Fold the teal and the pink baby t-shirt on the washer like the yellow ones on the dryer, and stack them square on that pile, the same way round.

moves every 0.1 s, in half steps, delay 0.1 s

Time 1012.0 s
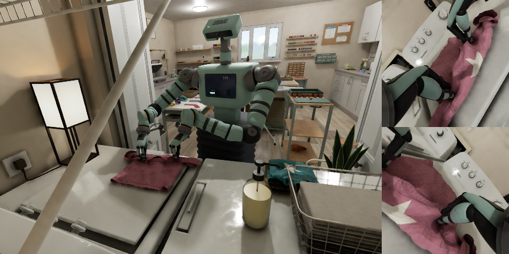C520 R438609441498600491484491402000t513533606i518543606m502540606e437577540 L477609439496600495557507582000t513470606i518459605m503462605e563585441

hold
R504498502 L503498501500500500500
hold
hold
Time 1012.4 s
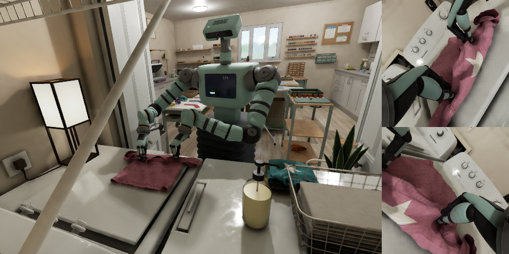C520 R439609441498600491484491402000t513533606i518543606m502540606e437578540 L477609439496600494556507583000t513470606i518459605m503462605e563586441

R503496501500498500500 L504498502
hold
R504498502
hold
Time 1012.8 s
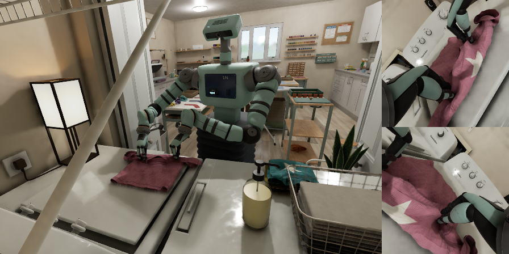C520 R439609441499600491485491402000t513533606i518543606m502540606e437577540 L477609439496600494556507582000t513470606i518459605m503462605e563586441

hold
hold
R502490503 L503490501498500501500
R502482503497500499500 L503482501
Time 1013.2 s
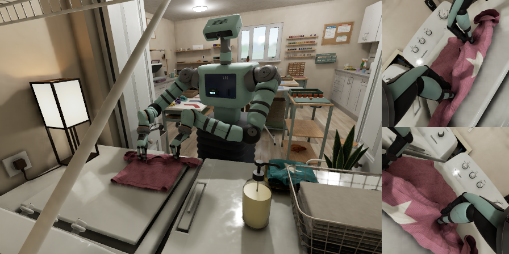C520 R439609441499600491485491402000t513533606i518543606m502540606e437577541 L477609439496600494556507582000t513470606i518458605m503462605e563586441

R501476502496502501500 L503476501497500502500
R499472503496502501500 L501474502495500503500
R501470504494500502500 L503470501495500503500e494492495
R501468504494500502500 L503468498494500502500
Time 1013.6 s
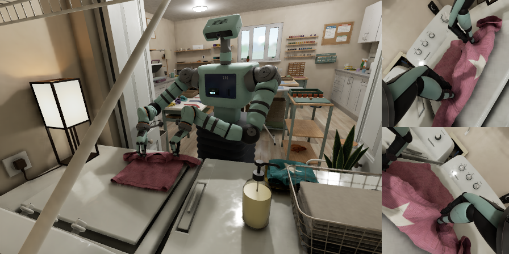C520 R439604442498599488484488402000t513533606i518543606m502540605e436576542 L477604439494599491556511582000t513470606i518458605m503462605e562586442

R499466503494502502500 L503468498494500502500
R498464501494502502500 L502466499495498503500
R499464503493502500500 L502464496493498505500
R499466503491502501500 L501464494493498505500
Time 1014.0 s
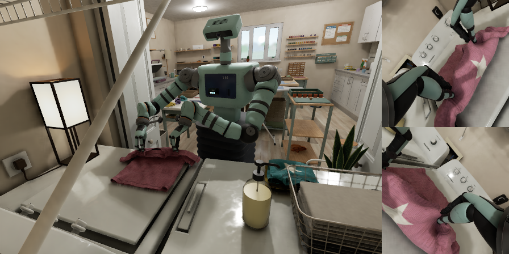C520 R438597442497599483483483403000t513533606i518543606m502540605e435575543 L477598438492599487555515582000t513470606i518458605m503462605e561585441

R500466500491502501500 L503466493493498505500
R500466500492504503500 L503466493493498505500e492490491
R498468501492504503500 L502468492495498503500
R498470501493502500500 L500472490495498503500
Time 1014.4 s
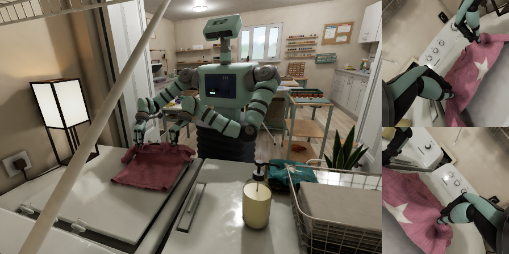C520 R437591442495597477481477405000t513533606i518543606m502540605e434574544 L477591437489598482553521582000t513470606i518458605m503462605e559583441

R498474501494502502500 L502474492495498503500
R500476500494502502500e503504498 L502476492495498503500
R500480500496502501500 L503478493495500503500
R500484500496502501500 L501482494497500502500
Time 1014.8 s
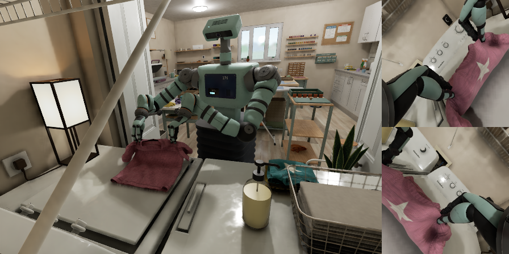C520 R436586442495596473480472406000t513533606i518543606m502540605e434574545 L476586434487597479552525582000t513470606i519458605m503462605e558582440

L502490496
R503494501
hold
hold
